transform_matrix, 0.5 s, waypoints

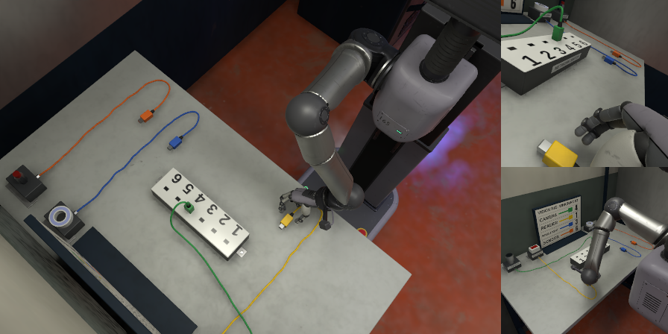R 403 -66 38, 42 1 -91, 1 -100 0, 37, tips 12 15 104, 19 64 105, 5 64 105, -8 34 56. Base. Camera 812 52 1281, -33 -22 -92, -66 75 6
matrix: 0.908 0.015 0.419 0.403 0.014 -1.000 0.005 -0.066 0.419 0.001 -0.908 0.038; gripper: 0.037; thumb: 0.012 0.015 0.104; index: 0.019 0.064 0.105; middle: 0.005 0.064 0.105; ring: -0.008 0.034 0.056
base: 0.000 0.000 0.000

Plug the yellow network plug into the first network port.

matrix: 0.908 0.019 0.418 0.411 0.017 -1.000 0.009 -0.067 0.418 -0.001 -0.908 0.016
